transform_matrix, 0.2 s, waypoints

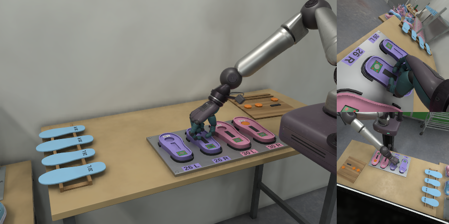R 405 256 24, 0 0 -100, -1 100 0, 10, tips 18 29 107, 18 63 108, 6 45 65, -10 42 58, -22 41 52. Base. Camera -457 739 555, 85 -35 -40, -38 -92 -1
matrix: -1.000 -0.009 -0.002 0.405 -0.009 1.000 -0.003 0.256 0.002 -0.003 -1.000 0.024; gripper: 0.010; thumb: 0.018 0.029 0.107; index: 0.018 0.063 0.108; middle: 0.006 0.045 0.065; ring: -0.010 0.042 0.058; little: -0.022 0.041 0.052
base: 0.000 0.000 0.000

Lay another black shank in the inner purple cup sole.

matrix: -1.000 -0.005 -0.002 0.407 -0.005 1.000 -0.004 0.253 0.002 -0.004 -1.000 0.035; gripper: 0.015; thumb: 0.018 0.027 0.107; index: 0.017 0.070 0.108; middle: 0.006 0.044 0.070; ring: -0.010 0.041 0.061; little: -0.022 0.041 0.054
